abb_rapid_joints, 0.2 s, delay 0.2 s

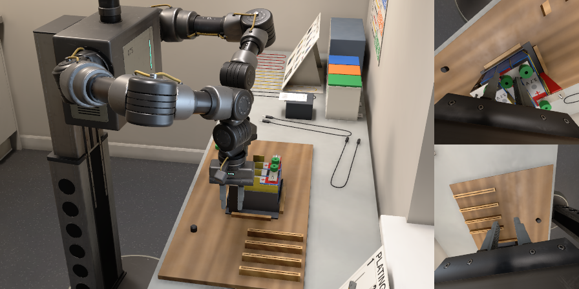R joints 106 40 -116 110 -71 6 59, 497 -294 188, 0 0 -100, -99 -16 0, 31. L joints 96 -2 -108 100 -71 3 152, 440 -7 143, 0 0 -100, 64 77 0, 31. Torso joints 768. Base. Camera 798 -1446 1009, -25 84 -48, 96 28 -1
T_ROB_R: MoveAbsJ [105.7,39.6,-115.9,109.6,-71.4,6.0,59.1], vmax, fine, tool0;
T_ROB_R: g_MoveTo 31.3;
T_ROB_L: MoveAbsJ [95.9,-2.2,-108.1,99.9,-71.0,2.5,151.9], vmax, fine, tool0;
T_ROB_L: g_MoveTo 31.2;
Set_torso [768.4];
Set_base [0.0,0.0,0.0];

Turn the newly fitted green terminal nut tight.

T_ROB_R: MoveAbsJ [105.8,39.5,-115.9,109.5,-71.4,6.1,59.0], vmax, fine, tool0;
T_ROB_L: MoveAbsJ [98.8,-2.8,-112.3,100.5,-66.1,4.4,117.8], vmax, fine, tool0;
T_ROB_L: g_MoveTo 12.2;
Set_torso [767.4];
